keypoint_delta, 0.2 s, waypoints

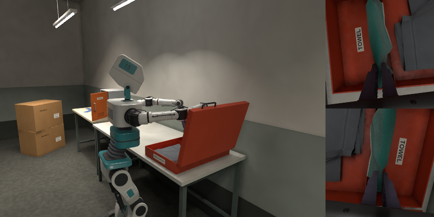R 336 549 1643, 6 99 11, 80 -11 59, 11. L 220 549 1799, 26 95 -18, -80 11 -59, 9. Base. Camera 1512, 0 19 98, 100 -1 0

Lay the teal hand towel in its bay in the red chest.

R499513498506500505499501499 L499515498506499505499499500 B499500500
